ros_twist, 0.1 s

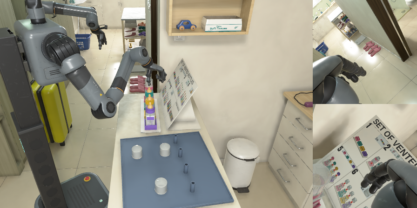R 564 -169 1040, 3 1 -100, 100 -6 3, 65, tips 17 6 123, 27 87 125, 6 87 124, -13 41 66. L 518 423 1118, 0 0 -100, -64 -77 0, 96, tips 17 13 122, 29 -106 123, 6 -107 125, -18 -107 121. Camera -177 -1183 1627, 51 69 -51, 81 -59 0

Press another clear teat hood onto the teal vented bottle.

right_twist: {linear: {x: -0.064, y: -0.221, z: -0.035}, angular: {x: 0.00, y: 0.00, z: 0.00}}
right_gripper: {position: 0.065}
right_thumb: {thumb_x: 0.000, thumb_y: 0.000, thumb_z: 0.000}
right_index: {index_x: 0.000, index_y: 0.000, index_z: 0.000}
right_middle: {middle_x: 0.000, middle_y: 0.000, middle_z: 0.000}
right_ring: {ring_x: 0.000, ring_y: 0.000, ring_z: 0.000}
left_twist: {linear: {x: -0.001, y: 0.001, z: 0.000}, angular: {x: 0.00, y: 0.00, z: 0.00}}
left_gripper: {position: 0.096}
left_thumb: {thumb_x: 0.000, thumb_y: 0.000, thumb_z: 0.000}
left_index: {index_x: 0.000, index_y: 0.000, index_z: 0.000}
left_middle: {middle_x: 0.000, middle_y: 0.000, middle_z: 0.000}
left_ring: {ring_x: 0.000, ring_y: 0.000, ring_z: 0.000}
